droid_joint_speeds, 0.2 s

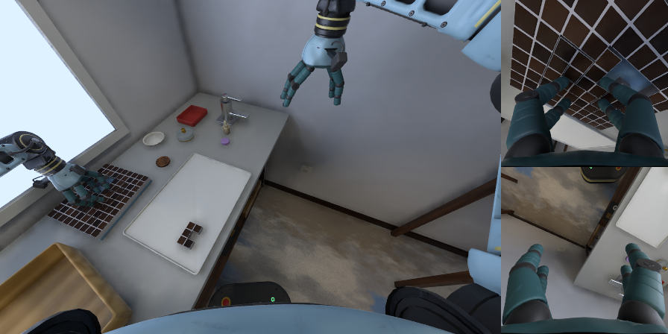R joints 126 28 -112 69 -60 98 127, 539 -181 1135, 0 0 -100, 0 100 0, 112, tips 19 -66 131, 19 66 131, -19 66 131, -19 -66 131. L joints 80 70 -96 59 -70 84 0, 452 508 847, -9 -28 -96, 96 22 -16, 43, tips 19 29 131, 19 -30 131, -19 -29 131, -19 29 131. Torso joints 672. Base. Camera 130 -3 1367, 62 -4 -78, -5 -100 0

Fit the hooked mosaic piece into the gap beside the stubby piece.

[0.00, 0.00, 0.00, 0.00, 0.00, 0.00, 0.00, 0.00, 0.000, 0.000, 0.000, 0.000, 0.000, 0.000, 0.000, 0.000, 0.000, 0.000, 0.000, 0.000, 0.09, 0.01, 0.02, 0.05, -0.07, 0.08, 0.08, 0.62, 0.000, 0.000, 0.000, 0.000, 0.000, 0.000, 0.000, 0.000, 0.000, 0.000, 0.000, 0.000, 0.000, 0.000, 0.000, 0.00]
